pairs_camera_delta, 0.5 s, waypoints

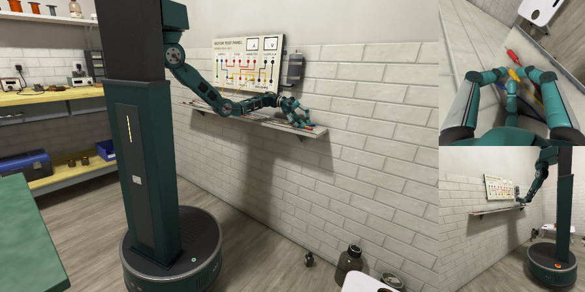R 431 -110 1131, 59 78 -19, -52 55 65, 20, tips 0 -18 152, 16 9 152, -16 9 152. Base. Camera 1133, 1 -93 -37

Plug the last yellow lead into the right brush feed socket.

position x=+0 y=+5 z=+2 rotation rx=+0.0 ry=+0.0 rz=+0.1 grip=-10 thumb thumb_x=+0 thumb_y=+6 thumb_z=+0 index index_x=-2 index_y=-2 index_z=+0 middle middle_x=+4 middle_y=-2 middle_z=+0 | base forward=+0 left=+0 turn_left=+0.0
